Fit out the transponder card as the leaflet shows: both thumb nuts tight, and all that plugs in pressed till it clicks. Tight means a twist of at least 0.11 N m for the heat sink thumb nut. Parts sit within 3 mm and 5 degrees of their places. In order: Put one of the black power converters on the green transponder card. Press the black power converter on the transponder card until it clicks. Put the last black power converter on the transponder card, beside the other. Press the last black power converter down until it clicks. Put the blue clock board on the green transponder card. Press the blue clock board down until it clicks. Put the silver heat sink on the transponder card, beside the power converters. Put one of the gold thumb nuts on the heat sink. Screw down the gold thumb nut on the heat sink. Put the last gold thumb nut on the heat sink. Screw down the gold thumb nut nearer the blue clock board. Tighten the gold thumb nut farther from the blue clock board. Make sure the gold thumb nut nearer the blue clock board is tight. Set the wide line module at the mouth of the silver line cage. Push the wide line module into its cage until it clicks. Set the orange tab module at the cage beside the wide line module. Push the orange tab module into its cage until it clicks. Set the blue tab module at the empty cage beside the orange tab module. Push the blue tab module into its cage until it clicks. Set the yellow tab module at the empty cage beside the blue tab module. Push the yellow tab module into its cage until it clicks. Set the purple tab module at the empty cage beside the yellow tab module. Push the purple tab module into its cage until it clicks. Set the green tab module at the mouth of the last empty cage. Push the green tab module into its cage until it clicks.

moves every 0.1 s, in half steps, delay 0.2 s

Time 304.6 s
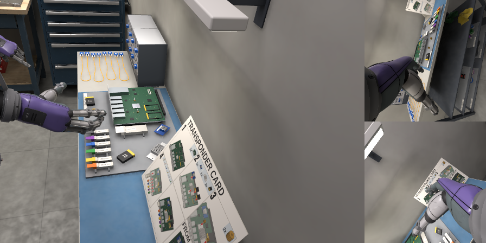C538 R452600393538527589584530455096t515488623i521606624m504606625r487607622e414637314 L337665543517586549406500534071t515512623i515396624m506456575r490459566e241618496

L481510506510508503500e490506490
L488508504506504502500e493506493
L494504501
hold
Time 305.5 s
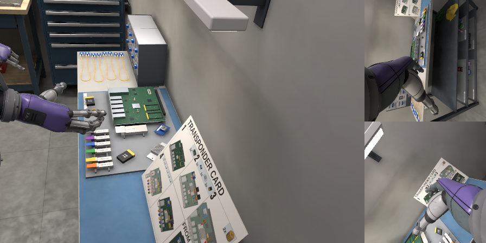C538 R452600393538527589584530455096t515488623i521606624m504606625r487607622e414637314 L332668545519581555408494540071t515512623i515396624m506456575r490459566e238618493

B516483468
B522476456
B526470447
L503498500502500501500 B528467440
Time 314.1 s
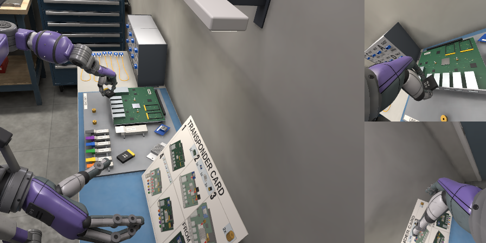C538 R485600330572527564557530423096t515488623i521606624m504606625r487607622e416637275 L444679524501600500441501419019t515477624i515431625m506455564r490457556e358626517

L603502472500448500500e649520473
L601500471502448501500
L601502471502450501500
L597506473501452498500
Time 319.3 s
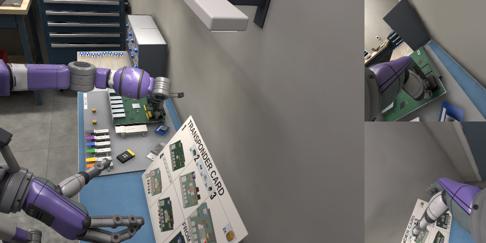C538 R485600330572527564557530423096t515488623i521606624m504606625r487607622e416637275 L493692511498600501529501404019t515477624i515431625m506455563r490457556e425637482

hold
hold
hold
hold
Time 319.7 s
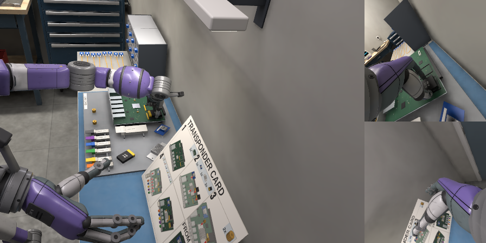C538 R485600330572527564557530423096t515488623i521606624m504606625r487607622e416637275 L493691511498600501529501404019t515477624i515431625m506455563r490457556e425637482

hold
L497500500500502497500e492494514
L496500502498504496500
L496502502
L498506499
L500508500
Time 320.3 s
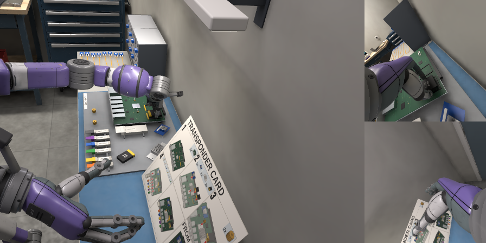C538 R485600330572527564557530423096t515488623i521606624m504606625r487607622e416637275 L492691512500600500527500404019t515477624i515431625m506455563r490457556e424636485

L500506500
L500508500
hold
hold
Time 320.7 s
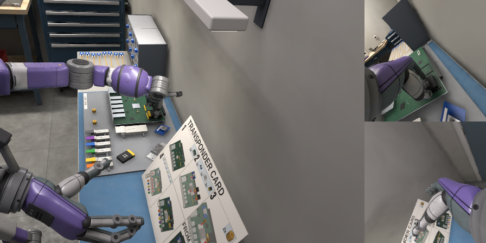C538 R485600330572526564557530423096t515488623i521606624m504606625r487607622e416637275 L492692512500600500527500404019t515477624i515431625m506455563r490457556e424637485

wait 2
L500502500
L500498500
L500496500
L500494500
hold
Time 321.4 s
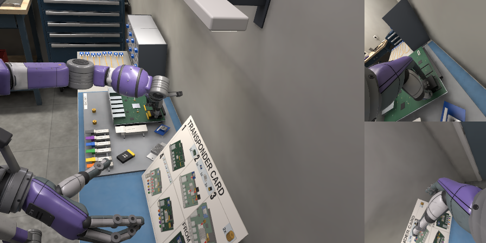C538 R485600330572527564557530423096t515488623i521606624m504606625r487607622e416637275 L492691512500600500527500404019t515477624i515431625m506455563r490457556e424636485

hold
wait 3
L500502497501502498500
hold
L500504497
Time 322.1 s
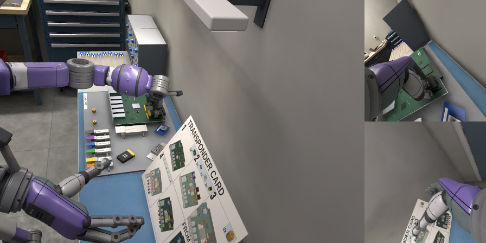C538 R485600330572527564557530423096t515488623i521606624m504606625r487607622e416637275 L492691511500600500527500404019t515477624i515431625m506455563r490457556e423636486

L501504498
L501506498
L500508500
hold
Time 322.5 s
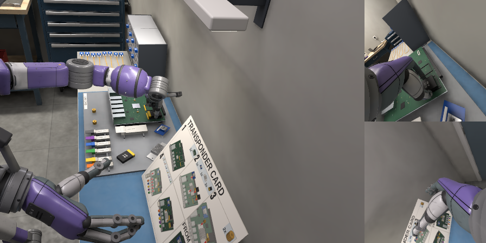C538 R485600330572527564557530423096t515488623i521606624m504606625r487607622e416637275 L492692511501600500526500404019t515477624i515431625m506455563r490457556e423637486

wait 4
Lt500491498i501509498
Lt499500500i500501500
Lt500501500i500499500
Lt500501500i500498500
Lt500502500i500498500
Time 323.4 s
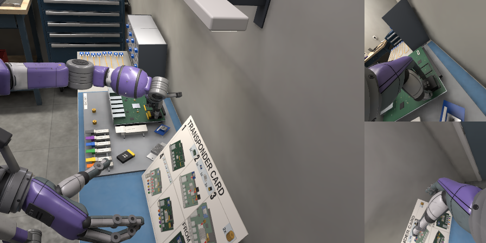C538 R485600330572527564557530423096t515488623i521606624m504606625r487607622e416637275 L492692511501600500526500404022t514479624i514430625m506455563r490457556e423637485

Lt500502500i500497500
Lt500504500i500495500m500501504r500501504
Li501494500m500501506r500501505
Lt501502500i501495500m500500506r500501505
Lm500500506r500501505
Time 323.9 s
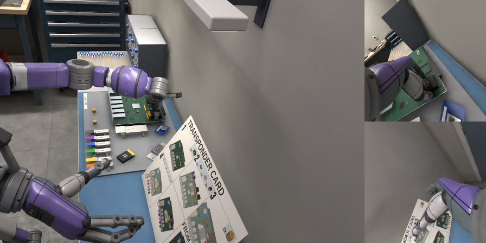C538 R485600330572527564557530423096t515488623i521606624m504606625r487607622e416637275 L492692511501600500526500403026t514482624i514426625m506456565r490458558e423637485

L500498500m500500506r500501504
L500494500i500501500r500501504
L500488500i500502500
L500482500
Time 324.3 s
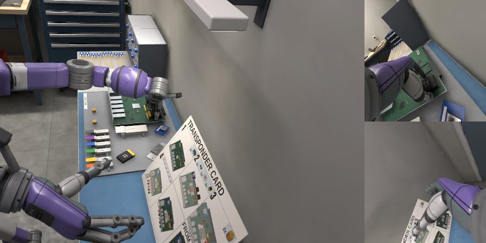C538 R485600330572527564557530423096t515488623i521606624m504606625r487607622e416637275 L492692511501600500526500403029t515483624i515422625m506456573r490459564e423637486

L500480500t500499500
L500482500
L500488500
L500494500
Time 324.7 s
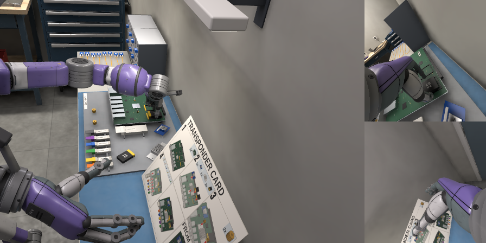C538 R485600330572527564557530423096t515488623i521606624m504606625r487607622e416637275 L492689511501600500526500403028t515483624i515424625m506456574r490460566e423635486

hold
hold
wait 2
L500508500502502501500t500502500i500499500
L498516499
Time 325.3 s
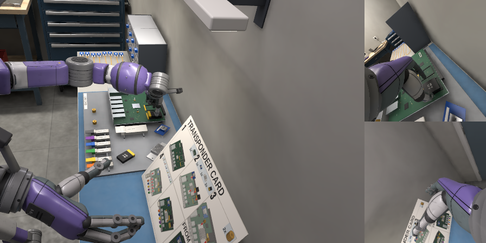C538 R485600330572527564557530423096t515488623i521606624m504606625r487607622e416637275 L492687511501600500526500403028t515483624i515424625m506456574r490460566e423635486

L498520499499500502500
L500518500
L500512500
L500508500
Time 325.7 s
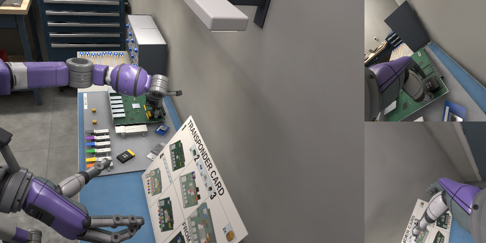C538 R485600330572527564557530423096t515488623i521606624m504606625r487607622e416637275 L492691511500600500526500403030t515484624i515423625m506456574r490460566e423637486

hold
hold
hold
Lt500495500i500504500
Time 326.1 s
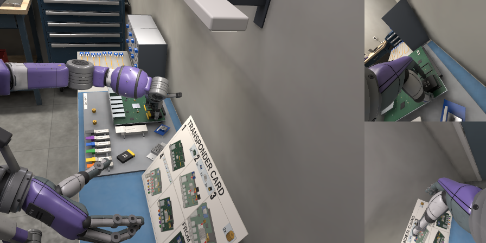C538 R485600330572527564557530423096t515488623i521606624m504606625r487607622e416637275 L492692511500600500526500403030t515484624i515423625m506456574r490460566e423637485

hold
Lt500495500i500504500
Lt500496500i500504500
Lt500496500i500504500
Lt500496500i500504500
